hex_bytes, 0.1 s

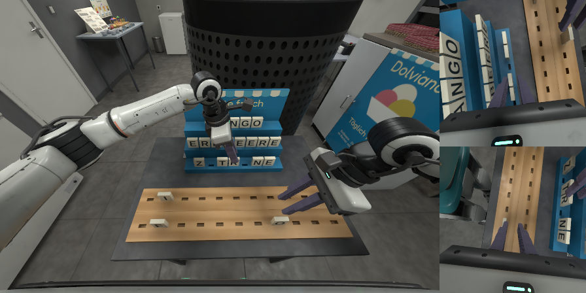R 180 401 152, -36 93 0, -1 0 100, 28. L 50 403 322, 31 95 1, 2 0 -100, 28. Base. Head 0 48. Camera 1353, 0 74 67, 100 0 0

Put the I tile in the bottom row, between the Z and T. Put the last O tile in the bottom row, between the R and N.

7D77B88AD80583A7F4C887518B879D800800800C88800800800800800
